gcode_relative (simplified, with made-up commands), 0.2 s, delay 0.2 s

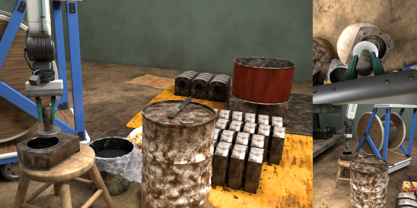R 134 -637 434, -2 -14 -99, -99 17 0, 30. Camera 68 -1653 807, 39 86 -32, 91 -41 2

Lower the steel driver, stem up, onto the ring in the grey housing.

G91 G1 X-2.8 Y0.4 Z-4.0 A-0.1 B0.0 C-0.5 S0.5
